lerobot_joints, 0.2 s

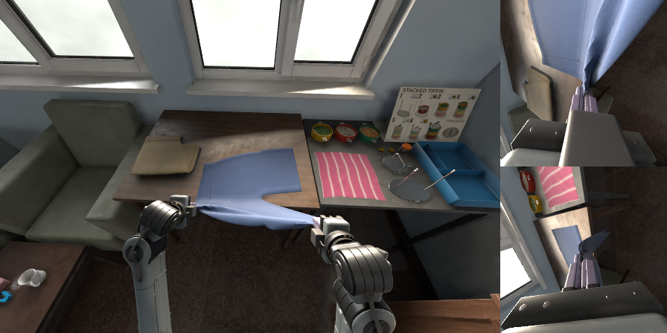R joints 6 -5 -15 136 -13 -101 -79, 470 -106 999, 64 17 -75, -72 -20 -66, 4. L joints -3 -12 22 135 -38 -97 -64, 434 315 903, 52 14 -84, -81 -22 -54, 5. Torso joints 378. Base. Head 18 52. Camera 231 23 1504, 58 19 -79, 31 -95 0
{"right_j1.pos": 5.9, "right_j2.pos": -4.5, "right_j3.pos": -15.3, "right_j4.pos": 135.8, "right_j5.pos": -12.7, "right_j6.pos": -101.2, "right_j7.pos": -79.4, "right_grip.pos": 4, "left_j1.pos": -2.9, "left_j2.pos": -12.4, "left_j3.pos": 22.1, "left_j4.pos": 135.3, "left_j5.pos": -38.3, "left_j6.pos": -96.9, "left_j7.pos": -64.1, "left_grip.pos": 5, "t1.pos": 377.7, "forward.pos": 0.0, "left.pos": 0.0, "turn_left.pos": 0.0, "pan.pos": 18.0, "tilt.pos": 52.1}

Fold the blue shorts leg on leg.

{"right_j1.pos": 10.2, "right_j2.pos": -5.1, "right_j3.pos": -15.5, "right_j4.pos": 132.5, "right_j5.pos": -12.6, "right_j6.pos": -101.2, "right_j7.pos": -78.2, "right_grip.pos": 0, "left_j1.pos": 0.2, "left_j2.pos": -11.9, "left_j3.pos": 22.3, "left_j4.pos": 133.9, "left_j5.pos": -37.7, "left_j6.pos": -98.4, "left_j7.pos": -65.0, "left_grip.pos": 0, "t1.pos": 377.8, "forward.pos": 0.0, "left.pos": 0.1, "turn_left.pos": 0.0, "pan.pos": 18.0, "tilt.pos": 52.0}
